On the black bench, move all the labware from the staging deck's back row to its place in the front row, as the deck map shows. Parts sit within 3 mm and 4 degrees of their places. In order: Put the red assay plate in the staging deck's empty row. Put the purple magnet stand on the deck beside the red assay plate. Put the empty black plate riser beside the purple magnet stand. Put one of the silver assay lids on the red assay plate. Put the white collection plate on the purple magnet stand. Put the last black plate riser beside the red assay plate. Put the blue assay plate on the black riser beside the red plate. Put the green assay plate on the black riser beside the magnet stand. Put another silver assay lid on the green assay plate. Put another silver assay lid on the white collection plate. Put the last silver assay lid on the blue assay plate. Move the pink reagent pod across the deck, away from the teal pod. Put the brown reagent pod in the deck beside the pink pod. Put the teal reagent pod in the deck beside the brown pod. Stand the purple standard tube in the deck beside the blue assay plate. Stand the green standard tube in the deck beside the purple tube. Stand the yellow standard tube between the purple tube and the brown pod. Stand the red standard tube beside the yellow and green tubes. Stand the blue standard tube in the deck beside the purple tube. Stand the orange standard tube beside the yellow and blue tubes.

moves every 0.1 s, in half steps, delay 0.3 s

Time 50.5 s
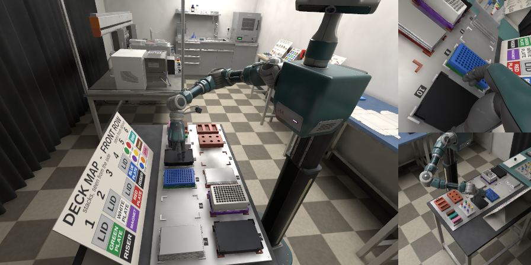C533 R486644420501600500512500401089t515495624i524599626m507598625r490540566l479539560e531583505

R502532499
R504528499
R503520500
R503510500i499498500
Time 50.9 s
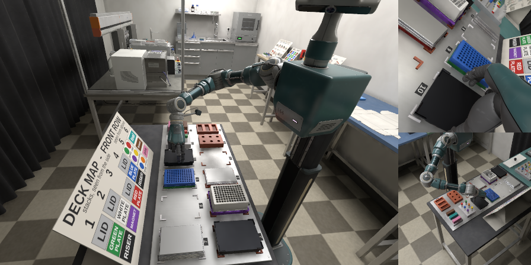C533 R486648420500600500511500401089t515495624i524599626m507598625r490540566l479539560e531584505

Rt501503500m499498500
Ri499497500
Rt501508501i500495501m500497500
R502500499t501520503i500489502m500491500r500501498l500501498
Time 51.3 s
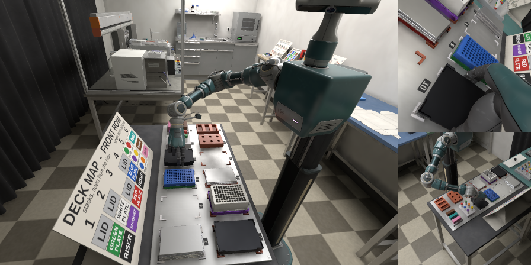C533 R486652420500600500511500401092t515493624i524601625m507600625r490540566l479539560e532586504

Rt501533502i499483503m500484500r500500497l500500497
Rt501537500i499480502m500483499l501500497
Ri499479502m500483499r500500497l501500497
Rm500483499r500500497
Rr500500497l500500498
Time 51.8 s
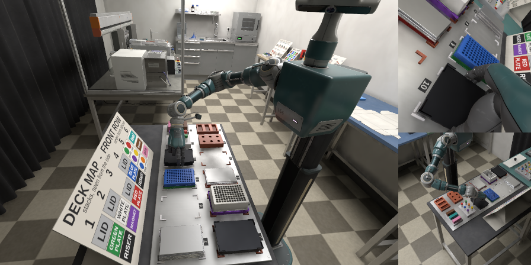C533 R486652420500600500511500401088t515496624i524600625m506597625r490540564l479539558e532586504

Rr500500497l500500498
hold
R503498498r499501497l500501498
R503490498
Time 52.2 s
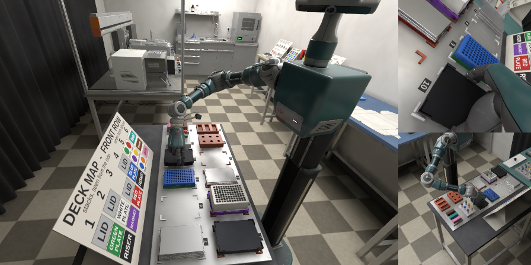C533 R486652420500600501511501401087t515496625i524599625m507597625r491540561l479539555e532586504

R504478499
R512462499r500501499l500501499
R526454500
R557466504
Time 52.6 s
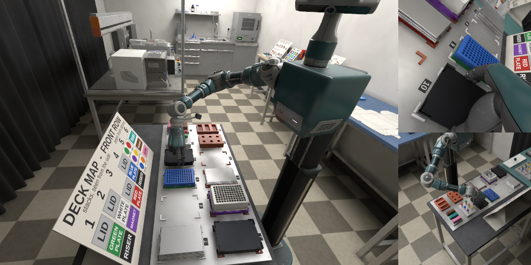C533 R486651420500600501511501401087t515496625i524599625m507597625r490540557l479540552e532586504

R585482507r500502499l500501499
R607494510
R611494509
R611496509
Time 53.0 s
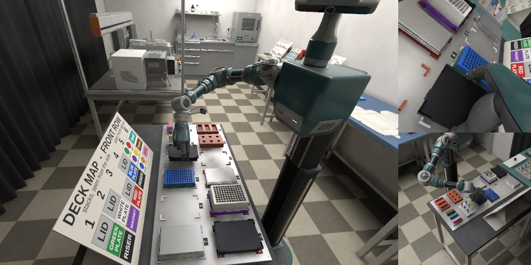C533 R494645421500600500511500401087t514496624i524599625m507597625r490541557l478541551e534581508

R606498508
R595500507
R578504505
R551514503
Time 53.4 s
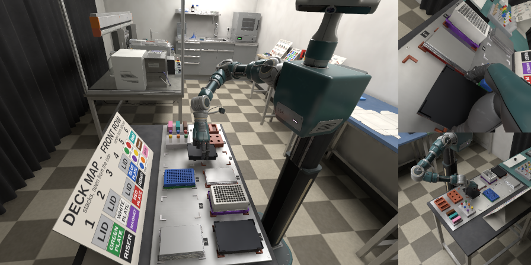C533 R516644424500600500511500401086t514496624i524599625m507597625r490543556l478542551e543573516

R526522500
R509516498
hold
hold
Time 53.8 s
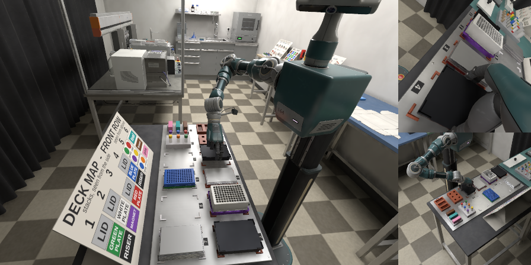C533 R529646425500600500511500401086t514496624i524599625m507597625r490543556l478542551e549567520

hold
R504504499
R504510499500502500500
R504512499t503536499i498480502
